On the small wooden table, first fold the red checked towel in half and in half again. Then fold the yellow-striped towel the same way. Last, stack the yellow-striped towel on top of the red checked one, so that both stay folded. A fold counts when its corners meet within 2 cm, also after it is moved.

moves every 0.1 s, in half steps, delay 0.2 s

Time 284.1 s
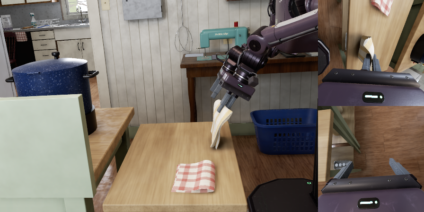C517 R556612642444583506511500599110e646571707 L547597532447585499415447496007e624514472

L472460452503468484500
L479480453502466491500
L478492438501464496500
L471496421500464497500
L469498414500466497500
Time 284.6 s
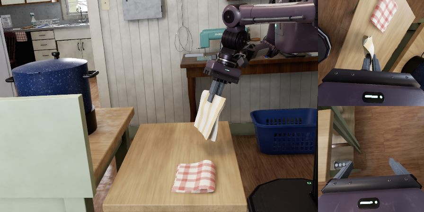C517 R556611642444583506511500599110e646571708 L539585520463592488413461469006e612515474

L468498413501466498500
L468496413501464498500
L470494412501464498500
L469494414501464498500
Re501502498 L469496414500464500500e473492509
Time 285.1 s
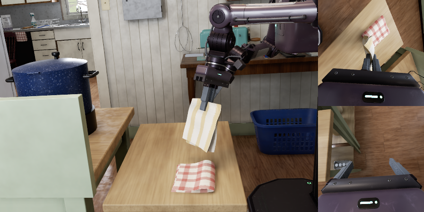C517 R556611642444583506511500599110e646571708 L529584497471593478428464441006e611515474

L471496421500464500500e467488509
Re498502499 L473494428500464500500e464486512
L479500430498468499500e463490514
L478502426497470500500
L481512418496472502500
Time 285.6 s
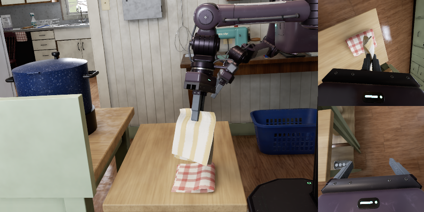C517 R556612642444583506511500599110e646570708 L521584474482594471451466420006e604513476

L483518412496472502500
L487516420496472502500
L489514437495476503500
L491510454496482502500
L494506469496488502500
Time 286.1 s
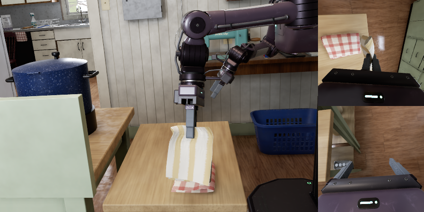C517 R556611642444583506511500599110e646570708 L515588451490593465475464410006e595514481

L498502486497494500500
hold
hold
L503496503499500502500
hold
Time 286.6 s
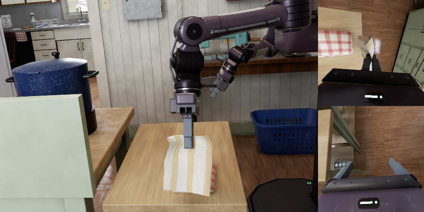C517 R556612642444583506511500599110e646570708 L513590444493592462484461409006e590515484

hold
hold
hold
hold
hold
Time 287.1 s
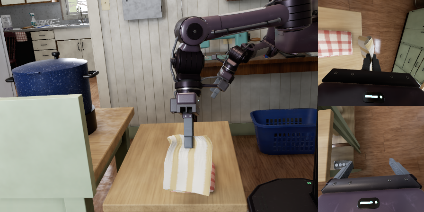C517 R556611642444583506511500599110e646570708 L514590444493592462484461409006e590515484

hold
hold
hold
hold
hold
